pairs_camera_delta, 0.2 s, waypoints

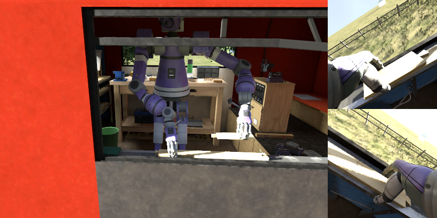R 61 242 1193, 9 96 27, 0 27 -96, 71, tips 15 6 124, 21 94 125, 4 90 126, -12 90 121. L 422 142 1173, -13 95 28, 8 -27 96, 50, tips 15 -13 124, 21 -78 126, 4 -78 125, -13 -78 121. Base. Camera 1293, 1 -96 -28

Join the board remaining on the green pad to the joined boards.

R: position x=-2 y=-18 z=-5 grip=-2 thumb thumb_x=+0 thumb_y=-1 thumb_z=+0 index index_x=+0 index_y=-3 index_z=+0 middle middle_x=+0 middle_y=-2 middle_z=+0 ring ring_x=+0 ring_y=+0 ring_z=+0 | L: position x=+0 y=+0 z=+0 grip=-15 thumb thumb_x=+1 thumb_y=-33 thumb_z=-8 index index_x=-1 index_y=+19 index_z=-4 middle middle_x=+0 middle_y=+10 middle_z=-2 ring ring_x=+0 ring_y=+4 ring_z=-1 | base forward=+0 left=+0 turn_left=+0.0
